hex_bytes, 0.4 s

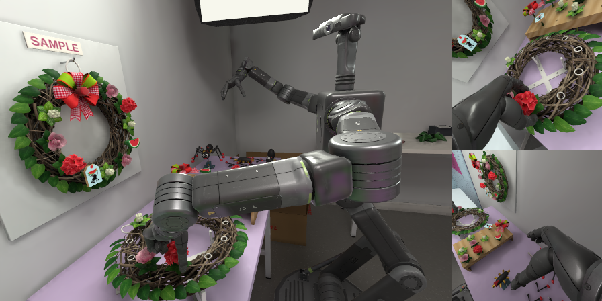R 46 27 1244, 7 88 -48, -99 0 -14, 96, tips 15 -12 123, 21 106 124, 4 106 125, -13 107 122, -28 104 102. L -138 358 395, 0 100 0, 58 0 -82, 42, tips 15 -16 125, 24 -74 126, 6 -72 125, -10 -41 65, -22 -40 58. Base. Camera 404, -2 27 96, 100 7 0

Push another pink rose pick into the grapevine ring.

7FE7FC7FF8008008000008008008008008008008008008008008008008008008008027F977380080080046E7FE8838017F474D7F48007438008007FF8147FC801811800800800
